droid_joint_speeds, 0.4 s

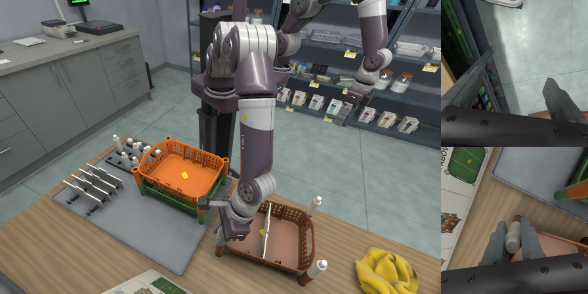R joints 33 55 13 82 -33 34 -63, 411 -498 130, -16 -27 -95, -85 53 -1, 22. L joints -5 18 26 102 0 34 5, 424 158 252, 0 0 -100, 0 100 0, 94. Torso joints 836. Base. Camera 567 -671 680, -52 51 -68, 67 74 5

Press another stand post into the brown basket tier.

[0.00, 0.07, 0.01, -0.05, -0.02, -0.02, 0.02, 1.00, 0.00, 0.00, 0.00, -0.01, 0.00, 0.00, 0.00, 0.00, 0.000, 0.000, 0.000, 0.000]
